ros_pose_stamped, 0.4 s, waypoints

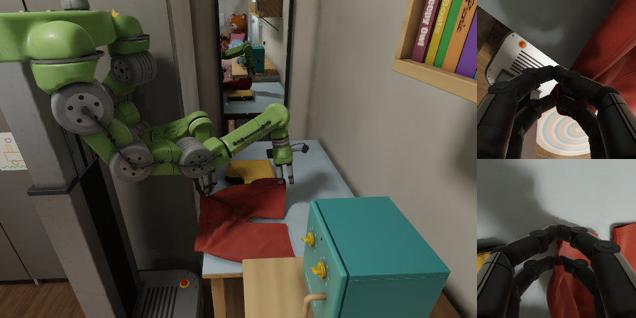R 597 53 879, 18 -1 -98, -16 -99 -1, 0, tips 18 -3 146, 18 5 148, -18 6 143, -18 -9 144. L 300 65 843, 1 -9 -100, 60 -80 8, 0, tips 19 1 146, 18 -8 147, -18 -7 147, -18 8 147. Base. Camera 401 -803 1444, 2 88 -48, 100 -4 -2
right_pose: {position: {x: 0.5965, y: 0.0527, z: 0.8787}, orientation: {x: -0.993, y: 0.078, z: -0.089, w: 0.000}}
right_gripper: {position: 0.0000}
right_thumb: {thumb_x: 0.0184, thumb_y: -0.0033, thumb_z: 0.1462}
right_index: {index_x: 0.0184, index_y: 0.0052, index_z: 0.1482}
right_middle: {middle_x: -0.0184, middle_y: 0.0058, middle_z: 0.1429}
right_ring: {ring_x: -0.0184, ring_y: -0.0085, ring_z: 0.1440}
left_pose: {position: {x: 0.3000, y: 0.0650, z: 0.8427}, orientation: {x: 0.948, y: 0.316, z: -0.009, w: 0.044}}
left_gripper: {position: 0.0000}
left_thumb: {thumb_x: 0.0189, thumb_y: 0.0011, thumb_z: 0.1463}
left_index: {index_x: 0.0184, index_y: -0.0076, index_z: 0.1474}
left_middle: {middle_x: -0.0184, middle_y: -0.0068, middle_z: 0.1472}
left_ring: {ring_x: -0.0184, ring_y: 0.0077, ring_z: 0.1471}
base: {forward: 0.0000, left: 0.0000, turn_left: 0.000}

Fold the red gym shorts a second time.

right_pose: {position: {x: 0.5966, y: 0.0439, z: 0.8862}, orientation: {x: -0.995, y: 0.049, z: -0.086, w: 0.002}}
right_thumb: {thumb_x: 0.0188, thumb_y: 0.0288, thumb_z: 0.1221}
right_index: {index_x: 0.0184, index_y: -0.0437, index_z: 0.1045}
right_middle: {middle_x: -0.0184, middle_y: -0.0318, middle_z: 0.1150}
right_ring: {ring_x: -0.0184, ring_y: 0.0307, ring_z: 0.1147}
left_pose: {position: {x: 0.3014, y: 0.0588, z: 0.8464}, orientation: {x: 0.965, y: 0.255, z: -0.015, w: 0.050}}
left_thumb: {thumb_x: 0.0186, thumb_y: -0.0319, thumb_z: 0.1206}
left_index: {index_x: 0.0184, index_y: 0.0393, index_z: 0.1078}
left_middle: {middle_x: -0.0184, middle_y: 0.0401, middle_z: 0.1068}
left_ring: {ring_x: -0.0184, ring_y: -0.0397, ring_z: 0.1084}
base: {forward: -0.0002, left: 0.0004, turn_left: 0.000}
